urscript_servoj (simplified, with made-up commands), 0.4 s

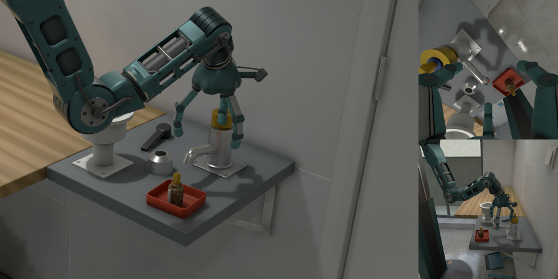R joints 11 16 106 24 -89 147, 505 -43 1007, 0 0 -100, -88 -47 0, 115, tips 0 -61 153, 59 34 153, -59 34 153. Torso joints 814. Base. Camera -415 -965 1606, 63 64 -43, 73 -67 8
servoj([0.1986, 0.2804, 1.8469, 0.4176, -1.5507, 2.5683])
rq_move(57)
set_thumb([0.000, -0.061, 0.153])
set_index([0.059, 0.034, 0.153])
set_middle([-0.059, 0.034, 0.153])
set_torso([0.814])
set_base([0.000, 0.000, 0.0000])

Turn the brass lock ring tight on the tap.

servoj([0.0982, 0.2938, 1.8194, 0.3711, -1.5164, 2.6325])
rq_move(50)
set_thumb([0.000, -0.067, 0.153])
set_middle([-0.059, 0.035, 0.153])
set_base([0.000, 0.000, 0.0016])
